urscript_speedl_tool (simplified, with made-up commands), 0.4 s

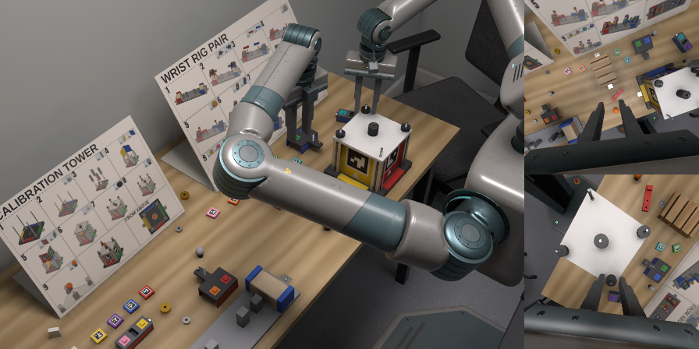R 257 1115 1345, 0 100 0, -97 0 26, 34. L 63 1017 1135, 0 100 0, 79 0 61, 34. Base. Camera 1275, -2 71 70, 100 3 0

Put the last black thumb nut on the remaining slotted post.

right: speedl(in_tool([-0.098, 0.003, -0.001, -0.07, 0.01, -0.51]), a=5)
right: rq_move(187)
left: speedl(in_tool([0.000, -0.001, 0.000, 0.00, 0.00, 0.00]), a=5)
left: rq_move(187)
set_base([0.000, 0.000, 0.000])
